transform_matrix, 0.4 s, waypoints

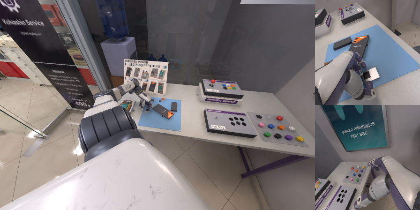R 529 -133 417, 58 58 -57, 73 -68 7, 96, tips 15 -12 123, 21 106 124, 4 106 125, -13 107 122, -28 104 102. L 325 608 23, -23 -26 -94, -74 67 0, 23, tips 16 -20 106, 16 -74 107, 7 -44 74, -10 -40 66, -22 -39 59. Base. Head 57 46. Camera 93 68 672, 37 58 -72, 84 -54 0
right matrix: 0.349 0.733 0.584 0.529 0.458 -0.677 0.576 -0.133 0.818 0.066 -0.571 0.417; gripper: 0.096; thumb: 0.015 -0.012 0.123; index: 0.021 0.106 0.124; middle: 0.004 0.106 0.125; ring: -0.013 0.107 0.122; little: -0.028 0.104 0.102
left matrix: -0.629 -0.743 -0.229 0.325 -0.697 0.669 -0.257 0.608 0.344 -0.002 -0.939 0.023; gripper: 0.023; thumb: 0.016 -0.020 0.106; index: 0.016 -0.074 0.107; middle: 0.007 -0.044 0.074; ring: -0.010 -0.040 0.066; little: -0.022 -0.039 0.059
base: 0.000 0.000 0.000
head: 1.002 0.804

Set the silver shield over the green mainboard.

right matrix: 0.349 0.733 0.584 0.529 0.458 -0.677 0.576 -0.133 0.818 0.066 -0.572 0.416
left matrix: -0.628 -0.743 -0.229 0.328 -0.697 0.669 -0.258 0.598 0.345 -0.002 -0.939 0.000; index: 0.017 -0.073 0.108; middle: 0.007 -0.044 0.073; ring: -0.010 -0.041 0.065; little: -0.021 -0.039 0.060
